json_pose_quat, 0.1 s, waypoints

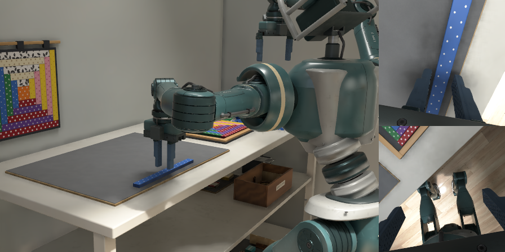R 349 -47 312, 0 0 -100, 0 -100 0, 110. L 188 435 40, 0 0 -100, -86 -52 0, 30. Base. Camera -897 905 419, 87 -44 -22, -45 -89 1
{"right": {"position": [0.349, -0.047, 0.312], "rotation": [0.000, -1.000, 0.000, 0.000], "gripper": 0.110}, "left": {"position": [0.188, 0.435, 0.040], "rotation": [0.001, -0.871, 0.491, 0.002], "gripper": 0.030}, "base": [0.000, 0.000, 0.000]}

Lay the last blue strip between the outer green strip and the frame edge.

{"left": {"position": [0.189, 0.431, 0.024], "rotation": [0.004, -0.875, 0.485, 0.002]}}
